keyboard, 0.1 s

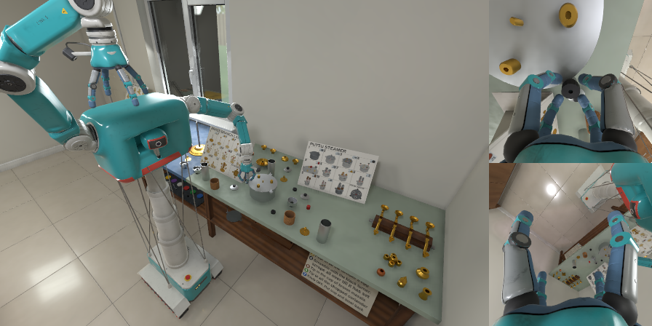R -335 184 608, 0 100 0, 61 0 79, 126, tips 0 -73 123, 72 0 123, 0 72 123, -72 0 123. L 12 859 1121, 1 100 -1, 11 -2 -99, 36, tips 0 25 123, 25 0 123, 0 -25 123, -26 0 123. Base. Camera 970, 0 55 84, 100 0 0

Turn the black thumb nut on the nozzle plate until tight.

L> q12
